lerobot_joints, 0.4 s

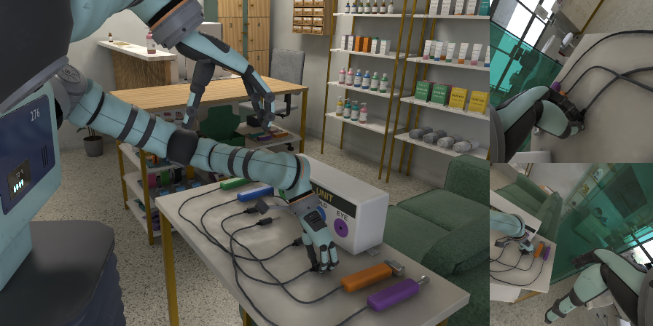R joints 114 64 -66 125 -129 114 -131, 393 -100 369, 0 0 -100, 100 0 0, 81, tips 13 -10 103, 18 89 104, 3 90 105. L joints 55 27 -44 72 78 -66 -7, 584 57 13, 13 6 -99, -46 89 -1, 11, tips 13 -26 104, 18 -49 105, 3 -49 105. Torso joints 284. Camera 377 -576 503, 8 92 -38, 100 -8 0
{"right_j1.pos": 114.3, "right_j2.pos": 64.4, "right_j3.pos": -65.7, "right_j4.pos": 125.3, "right_j5.pos": -129.0, "right_j6.pos": 114.2, "right_j7.pos": -130.8, "right_grip.pos": 100, "right_thumb_x.pos": 12.6, "right_thumb_y.pos": -10.3, "right_thumb_z.pos": 103.3, "right_index_x.pos": 17.8, "right_index_y.pos": 89.0, "right_index_z.pos": 104.3, "right_middle_x.pos": 3.4, "right_middle_y.pos": 89.6, "right_middle_z.pos": 105.3, "left_j1.pos": 54.9, "left_j2.pos": 26.9, "left_j3.pos": -43.8, "left_j4.pos": 72.1, "left_j5.pos": 78.0, "left_j6.pos": -66.4, "left_j7.pos": -7.2, "left_grip.pos": 13, "left_thumb_x.pos": 13.0, "left_thumb_y.pos": -25.6, "left_thumb_z.pos": 104.4, "left_index_x.pos": 17.9, "left_index_y.pos": -48.7, "left_index_z.pos": 105.3, "left_middle_x.pos": 3.3, "left_middle_y.pos": -48.9, "left_middle_z.pos": 105.4, "t1.pos": 284.0}

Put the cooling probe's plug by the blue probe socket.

{"right_j1.pos": 114.3, "right_j2.pos": 64.4, "right_j3.pos": -65.7, "right_j4.pos": 125.4, "right_j5.pos": -128.9, "right_j6.pos": 114.2, "right_j7.pos": -130.7, "right_grip.pos": 100, "right_thumb_x.pos": 12.6, "right_thumb_y.pos": -10.3, "right_thumb_z.pos": 103.3, "right_index_x.pos": 17.8, "right_index_y.pos": 89.0, "right_index_z.pos": 104.3, "right_middle_x.pos": 3.4, "right_middle_y.pos": 89.6, "right_middle_z.pos": 105.3, "left_j1.pos": 55.5, "left_j2.pos": 28.6, "left_j3.pos": -43.5, "left_j4.pos": 75.0, "left_j5.pos": 79.3, "left_j6.pos": -68.7, "left_j7.pos": -4.8, "left_grip.pos": 0, "left_thumb_x.pos": 14.8, "left_thumb_y.pos": -46.1, "left_thumb_z.pos": 97.6, "left_index_x.pos": 16.6, "left_index_y.pos": -37.0, "left_index_z.pos": 100.6, "left_middle_x.pos": 3.6, "left_middle_y.pos": -42.8, "left_middle_z.pos": 102.7, "t1.pos": 284.0}
